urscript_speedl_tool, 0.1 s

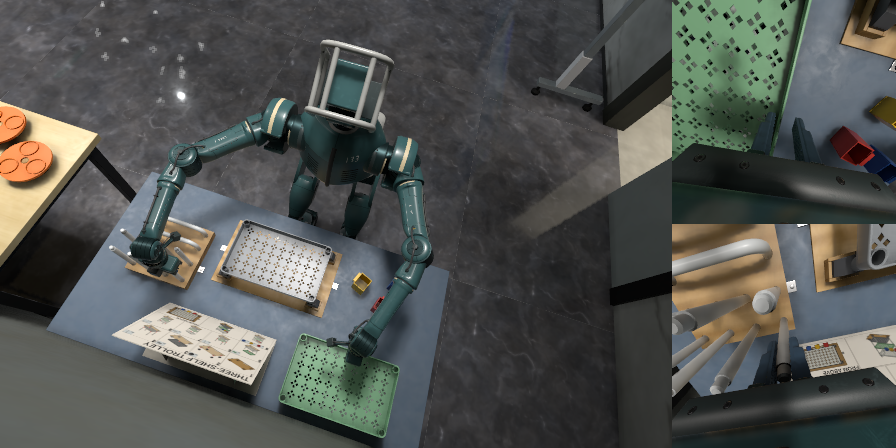R -442 1168 332, 0 100 -1, 95 -1 -30, 16. L 179 1196 89, -1 100 1, 31 0 95, 26. Base. Camera 1949, 9 91 41, 99 -10 0

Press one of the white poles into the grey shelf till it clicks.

speedl(in_tool([-0.001, 0.001, -0.100, 0.00, 0.00, 0.00]), a=5) # right
rq_move(254) # right
speedl(in_tool([0.000, 0.000, 0.000, 0.00, 0.00, 0.00]), a=5) # left
rq_move(196) # left
set_base([0.000, 0.000, 0.00])
